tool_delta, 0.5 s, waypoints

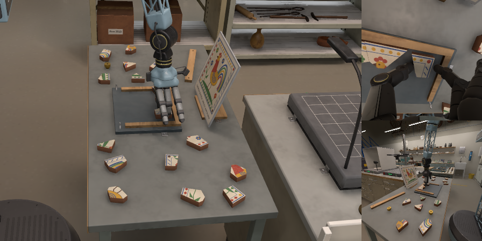R 2 966 1430, 4 99 -11, 33 -11 -94, 50, tips 0 -33 176, 30 126 155, 0 40 178, -30 126 155. Base. Camera 1013, 4 58 81, 100 -7 0

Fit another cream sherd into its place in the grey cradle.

R499496492469500500499t500500500i500500500m500500500r500499501 B500500500
